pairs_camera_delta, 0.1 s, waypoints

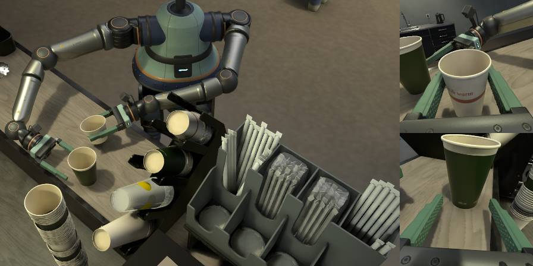R -421 112 1357, 84 53 -3, -45 68 -58, 80. L -378 -8 1402, -89 41 -21, -46 -70 55, 61. Camera 2258, 6 -62 -78

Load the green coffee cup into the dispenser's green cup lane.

R: position x=+0 y=-1 z=+0 rotation rx=+0.1 ry=-0.1 rz=+0.1 | L: position x=+0 y=-1 z=+0 rotation rx=-0.1 ry=-0.3 rz=+0.0 grip=+1
